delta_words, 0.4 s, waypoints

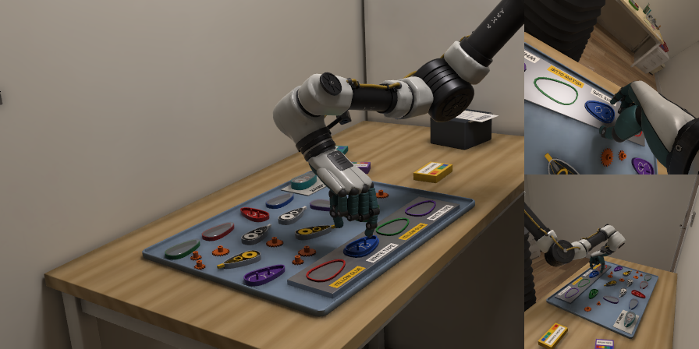R 124 488 1161, 0 100 0, 69 0 -72, 33, tips 15 14 125, 15 80 126, 6 43 74, -9 40 66, -21 39 59. Base. Camera 546, -2 31 95, 100 8 0

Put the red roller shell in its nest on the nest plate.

R left 56 up 9 away 64 cw 29 close 6t500502500i500498499m500500501r499500500l500500501 B500500500
